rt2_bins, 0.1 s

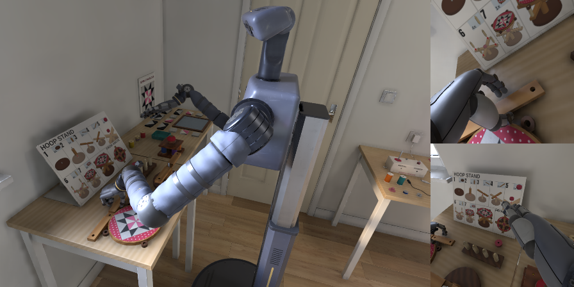R 560 -261 1104, -6 64 -77, 100 9 0, 30, tips 56 104 74, 27 143 97, 5 153 102, -17 145 97, -40 120 88. L 588 127 875, 0 -6 -100, -100 -8 0, 38, tips 15 -20 124, 24 -73 125, 7 -73 126, -10 -40 66, -21 -39 60. Base. Camera 23 831 1650, 19 -86 -48, -96 -26 8

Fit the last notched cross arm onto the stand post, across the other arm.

0 128 128 128 128 128 128 176 128 128 128 128 128 128 128 128 128 128 128 128 128 128 128 127 128 127 128 128 128 154 128 128 128 128 128 128 128 128 128 128 128 128 128 128 128 128 128 128
